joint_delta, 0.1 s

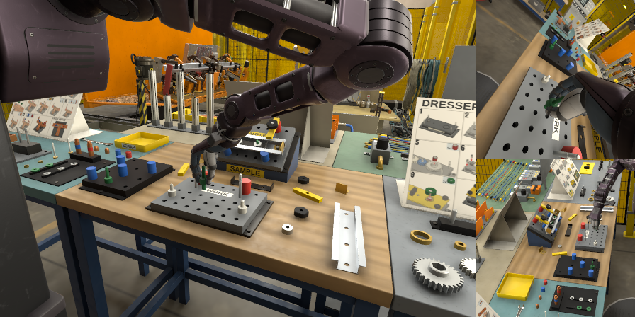R joints 61 66 -104 127 59 -29 -8, 314 -122 87, 0 2 -100, 27 96 2, 13, tips 13 27 105, 20 52 105, 5 52 105, -9 35 47, -18 35 43. Torso joints 799. Base. Camera -230 -433 366, 87 36 -34, 39 -92 2

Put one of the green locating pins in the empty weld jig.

R509539462469582546383488t501516495i499491497m500493497r499500500l500500500 B500500500
